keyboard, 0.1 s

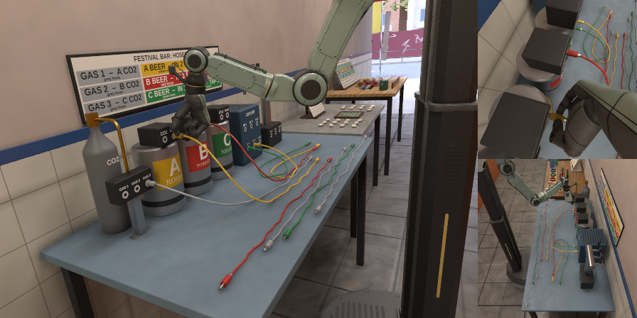R -224 251 1051, -62 73 -29, 46 64 62, 0, tips 21 43 128, 24 70 130, 8 54 76, -14 51 67. Base. Camera 1309, -3 31 95, 100 9 0

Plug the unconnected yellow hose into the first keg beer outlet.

> a3 w1 x1 thumb -1 0 -1
